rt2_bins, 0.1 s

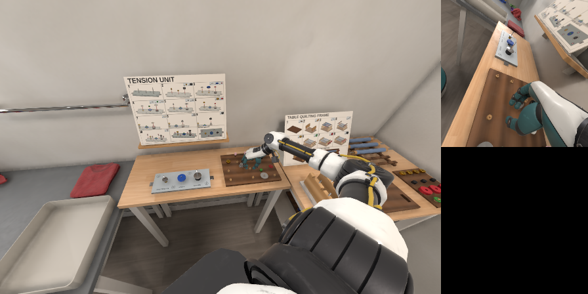R 385 -505 861, 0 0 -100, 77 64 0, 23, tips 15 28 124, 23 66 125, 6 66 126, -10 40 66, -21 39 60. Base. Head -37 41. Camera 68 -57 1483, 59 -45 -67, -60 -80 1

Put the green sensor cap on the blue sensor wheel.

0 123 120 128 128 128 135 193 128 128 128 128 128 128 128 128 128 128 128 128 128 128 128 128 128 128 128 128
